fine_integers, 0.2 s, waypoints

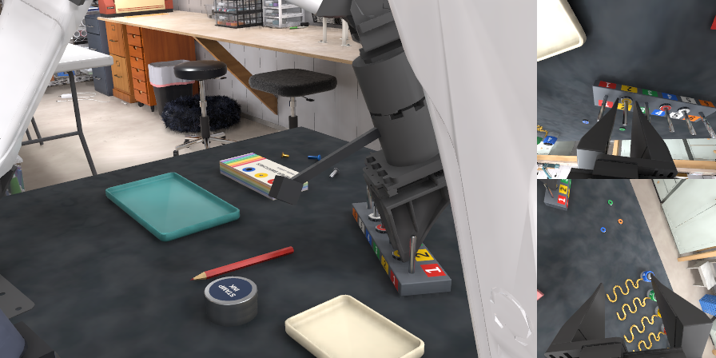R 371 -316 174, 52 25 -82, 83 -35 42, 75. L 388 -17 28, 27 -21 -94, 62 79 0, 25. Camera -86 -322 313, 64 68 -35, 71 -70 -4
37062,-31640,17383,23262,17139,8978,7500,38751,-1683,2827,9148,26487,-1573,2521

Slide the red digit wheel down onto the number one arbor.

37062,-31637,17388,23260,17141,8979,7500,38760,-1693,3244,9147,26499,-1556,3221
